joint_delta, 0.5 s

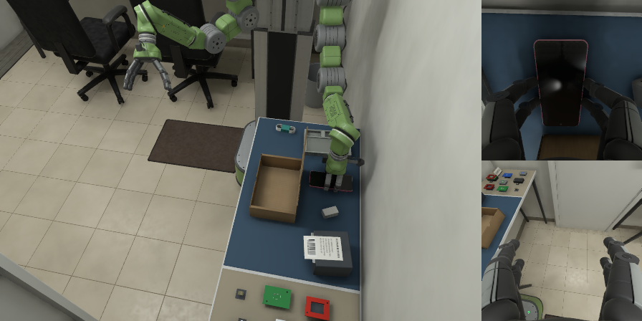R joints 43 -22 84 73 79 -124 98, 515 -399 289, 72 13 -68, 18 -98 0, 126, tips 18 -74 147, 18 74 147, -18 74 147, -18 -74 147. L joints 12 24 24 55 134 129 -56, 591 301 15, 0 0 -100, 100 3 0, 68, tips 19 40 146, 18 -44 146, -18 -43 146, -18 41 146. Torso joints 689. Base. Camera 1382 196 1091, -59 -18 -79, -24 97 -5

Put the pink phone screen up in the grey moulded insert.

R502498501502502499500500t500500500i500500500m500500500r500500500 L500357653579382663391485t500488498i500518498m500517498r500485498 B500500500
